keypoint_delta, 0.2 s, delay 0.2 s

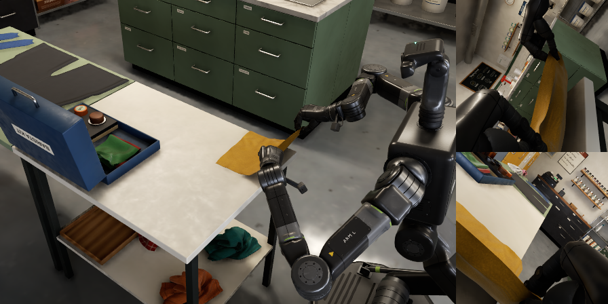R 292 954 1371, -30 93 22, -84 -37 40, 0, tips 15 40 125, 23 49 125, 7 49 126, -10 43 56, -22 42 51. L 164 963 1176, -19 80 57, -33 49 -81, 0, tips 10 -55 119, 22 -43 123, 4 -68 126, -10 -43 56, -22 -42 51. Base. Camera 1044, 2 61 79, 100 -3 0

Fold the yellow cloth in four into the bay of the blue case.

R491494507509503493501502497t503525489i498489496m497487493r500500500l501499500 L493492506505505495504505496t507491496i499505498m500508497r500500500l500500500 B500500500
